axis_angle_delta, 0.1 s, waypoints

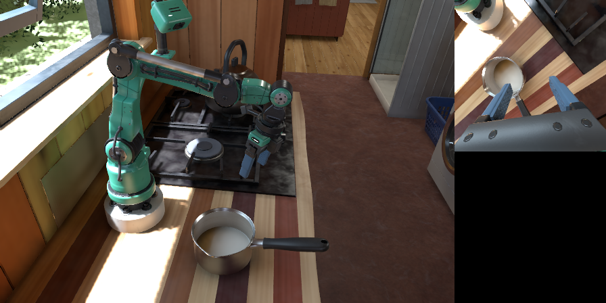R 291 -5 1085, -23 4 -97, 51 86 -9, 59. Camera 305 -620 1529, -10 82 -56, 99 13 1

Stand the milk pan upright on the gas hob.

position: 2.3 -5.3 -2.4; rotation: 0.26 0.12 0.96 15.2; gripper: 5.6
